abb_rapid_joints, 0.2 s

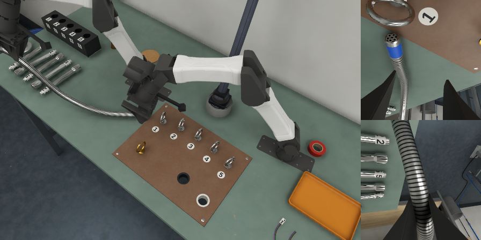R joints -51 20 57 75 86 22, 339 -606 1051, 34 -32 -88, 91 35 22, 19. L joints 72 39 63 49 93 -2, 231 -188 902, 19 -44 -88, 95 30 6, 62. Camera 663 200 1695, -50 -28 -82, -52 86 2
T_ROB_R: MoveAbsJ [-51.4,20.3,56.9,75.3,86.4,21.6], vmax, fine, tool0;
T_ROB_R: g_MoveTo 19.2;
T_ROB_L: MoveAbsJ [71.8,39.0,63.0,49.4,92.6,-2.2], vmax, fine, tool0;
T_ROB_L: g_MoveTo 62.0;

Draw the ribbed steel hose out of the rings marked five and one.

T_ROB_R: MoveAbsJ [-51.4,20.4,56.8,75.3,86.4,21.6], vmax, fine, tool0;
T_ROB_R: g_MoveTo 9.1;
T_ROB_L: MoveAbsJ [73.1,43.8,56.9,50.8,92.2,-6.5], vmax, fine, tool0;
T_ROB_L: g_MoveTo 62.1;
